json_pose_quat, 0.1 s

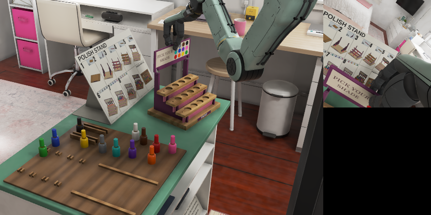R 333 -576 278, 5 -2 -100, 70 -72 5, 1, tips 20 45 149, 31 64 150, 9 65 150, -14 52 67. Base. Camera 480 900 803, -6 -87 -48, -100 6 2
{"arm": {"position": [0.333, -0.576, 0.278], "rotation": [0.018, 0.926, 0.376, 0.019], "gripper": 0.001, "thumb": [0.020, 0.045, 0.149], "index": [0.031, 0.064, 0.150], "middle": [0.009, 0.065, 0.150], "ring": [-0.014, 0.052, 0.067]}, "base": [0.000, 0.000, 0.000]}

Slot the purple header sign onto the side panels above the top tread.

{"arm": {"position": [0.333, -0.576, 0.272], "gripper": 0.000, "thumb": [0.022, 0.058, 0.145], "index": [0.029, 0.057, 0.147], "middle": [0.008, 0.059, 0.147]}, "base": [0.000, 0.000, -0.001]}
